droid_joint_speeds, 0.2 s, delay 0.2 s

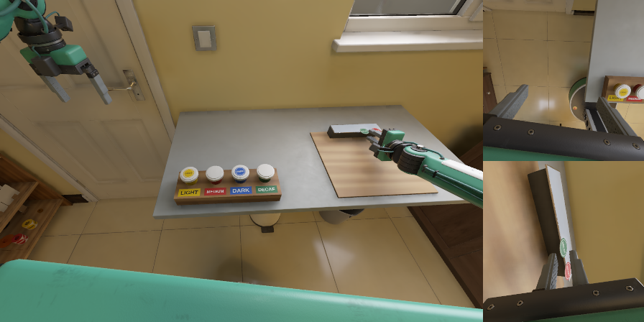R joints 61 66 -83 87 -10 -13 3, 756 -469 67, 93 13 -34, 33 6 94, 20. L joints 115 69 -97 97 -79 105 -152, 544 464 311, 0 0 -100, 0 -100 0, 110. Torso joints 654. Base. Camera 132 7 581, 65 6 -76, 9 -100 0

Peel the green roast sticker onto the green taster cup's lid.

[-0.01, -0.03, 0.01, -0.05, -0.01, 0.02, 0.00, 0.82, 0.00, 0.00, 0.00, 0.00, 0.00, 0.00, 0.00, 0.00, 0.000, 0.000, 0.000, 0.00]
